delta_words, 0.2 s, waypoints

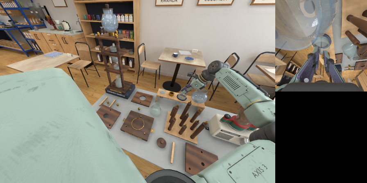R 347 457 509, -33 91 26, -61 0 -79, 13. Base. Head 48 42. Camera 614, 0 67 75, 100 0 0

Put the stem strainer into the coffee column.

R left 1 down 2 tipaway 0 close 4 B500500500 E499500
